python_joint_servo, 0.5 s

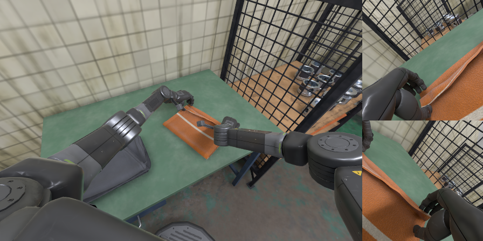R joints 74 4 -118 67 24 -62 111, 595 -11 850, 27 -5 -96, 95 -16 28, 33, tips 15 23 124, 21 71 125, 4 71 125, -12 72 121, -28 74 109. L joints 54 16 -35 27 81 -34 -56, 697 219 849, 24 -14 -96, -83 48 -28, 34, tips 15 -22 124, 21 -71 126, 4 -72 125, -13 -72 122, -28 -74 109. Torso joints 390. Base. Head 20 49. Camera 67 28 1479, 62 23 -75, 34 -94 0
right.servo_j([1.297, 0.069, -2.061, 1.163, 0.411, -1.084, 1.943])
right.gripper.move(0.033)
right.move_thumb(0.015, 0.023, 0.124)
right.move_index(0.021, 0.071, 0.125)
right.move_middle(0.004, 0.071, 0.125)
right.move_ring(-0.012, 0.072, 0.121)
right.move_little(-0.028, 0.074, 0.109)
left.servo_j([0.944, 0.273, -0.615, 0.475, 1.419, -0.598, -0.983])
left.gripper.move(0.034)
left.move_thumb(0.015, -0.022, 0.124)
left.move_index(0.021, -0.071, 0.126)
left.move_middle(0.004, -0.072, 0.125)
left.move_ring(-0.013, -0.072, 0.122)
left.move_little(-0.028, -0.074, 0.109)
torso.move(0.390)
base.move(0.000, 0.000, 0.000)
head.move(0.350, 0.851)

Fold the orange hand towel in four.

right.servo_j([1.305, 0.073, -2.055, 1.171, 0.417, -1.088, 1.935])
right.gripper.move(0.034)
right.move_thumb(0.015, 0.022, 0.124)
left.servo_j([0.940, 0.287, -0.635, 0.515, 1.389, -0.604, -0.927])
left.gripper.move(0.035)
left.move_thumb(0.015, -0.022, 0.125)
left.move_index(0.021, -0.072, 0.125)
head.move(0.347, 0.848)
